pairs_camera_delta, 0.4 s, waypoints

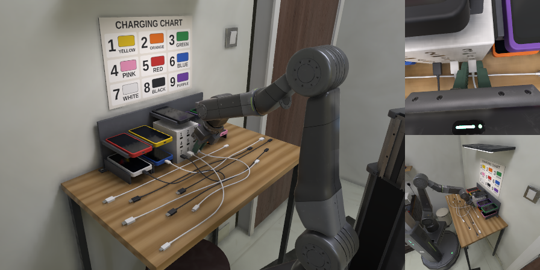R -18 50 1098, -39 65 66, 67 -29 68, 15. Camera 1384, 2 -91 -41

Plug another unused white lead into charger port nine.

position x=+1 y=+0 z=-2 rotation rx=-0.1 ry=-0.1 rz=+0.0 grip=+15
